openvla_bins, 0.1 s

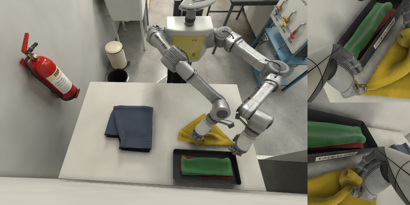R 282 198 869, 13 43 90, -79 59 -17, 32, tips 15 26 134, 25 75 135, 6 75 135, -11 75 131. L 454 238 824, 12 34 93, 43 -86 26, 32, tips 15 -26 134, 25 -74 135, 7 -75 135, -12 -75 131. Base. Camera 919, -4 -49 -87

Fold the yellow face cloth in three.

127 125 123 128 128 128 80 128 128 128 128 128 128 128 128 128 128 128 128 128 124 123 128 128 128 79 128 128 128 128 128 128 128 128 128 128 128 128 128 128 128
